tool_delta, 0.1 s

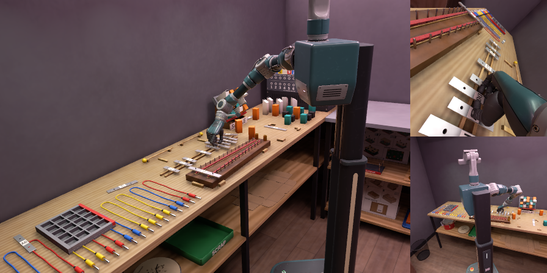R 25 661 1678, -1 100 0, -63 -1 -78, 8, tips 17 30 106, 18 63 108, 6 44 74, -10 40 66, -21 39 60. Base. Camera 670, -2 34 94, 100 6 0

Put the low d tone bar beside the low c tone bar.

R500500498500500500492t501504498i501495498m500500497r500500497l501500498
